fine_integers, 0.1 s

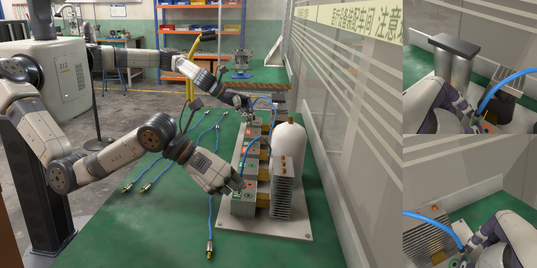R 759 -331 902, 50 51 -70, 71 -70 0, 3, tips 16 34 124, 16 58 126, 6 45 63, -10 43 56, -22 42 51. L 754 135 902, 50 -50 -70, -70 -71 0, 2, tips 16 -35 124, 16 -59 126, 7 -45 62, -10 -43 55, -22 -42 51. Base. Camera 808 -936 1278, -20 90 -38, 98 22 0
75937,-33072,90212,-24473,-10246,-10168,279,1585,3378,12403,1650,5802,12599,637,4511,6281,-992,4287,5581,-2178,4199,5090,75428,13522,90229,24593,-10047,10216,215,1643,-3499,12438,1646,-5930,12608,665,-4498,6213,-998,-4307,5546,-2199,-4206,5080,0,0,0

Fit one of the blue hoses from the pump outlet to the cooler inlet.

76284,-32789,90113,-24470,-10244,-10172,0,1823,4774,11928,1873,4425,12092,635,4517,6280,-1005,4315,5568,-2125,4148,5134,75808,13196,90130,24591,-10051,10221,0,1841,-4958,11937,1796,-4405,12015,662,-4505,6214,-1010,-4335,5529,-2161,-4206,5079,4,-15,4
